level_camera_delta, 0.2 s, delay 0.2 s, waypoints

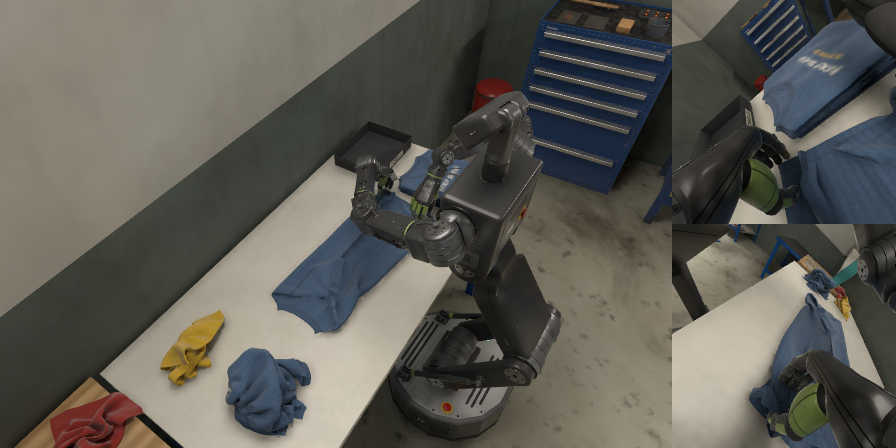R 272 1251 1217, 0 100 0, -62 0 -78, 41, tips 15 19 124, 21 75 126, 4 75 125, -13 75 122, -28 77 109. L 127 1253 1362, 0 100 0, -60 0 -80, 38, tips 14 -20 124, 21 -74 126, 4 -74 126, -12 -74 122, -28 -76 109. Base. Camera 1294, -4 73 69, 100 6 0

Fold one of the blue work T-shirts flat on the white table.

R500514500499500501501t500500500i500500500m500499500r500500500l500498500 L499513501499500500501t500500500i500501500m500502500r500500500l500501500 B500499500
